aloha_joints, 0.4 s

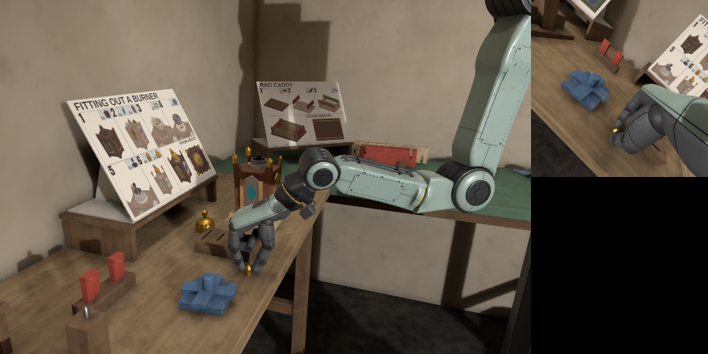R joints -29 3 101 -13 -66 20, 564 239 25, 7 1 -100, 98 18 7, 3, tips 19 39 149, 21 69 150, 8 52 87, -13 49 78. Torso joints 663. Base. Camera 307 937 455, 29 -91 -30, -95 -31 2
[-0.505, 0.061, 1.771, -0.231, -1.153, 0.345, 0.02, 0.019, 0.039, 0.149, 0.021, 0.069, 0.150, 0.008, 0.052, 0.087, -0.013, 0.049, 0.078, 0.663, 0.000, 0.000, 0.000]

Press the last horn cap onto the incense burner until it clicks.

[-0.494, 0.063, 1.832, -0.218, -1.212, 0.318, 0.00, 0.021, 0.056, 0.144, 0.024, 0.053, 0.144, 0.008, 0.052, 0.081, -0.013, 0.049, 0.072, 0.663, 0.000, 0.000, 0.000]
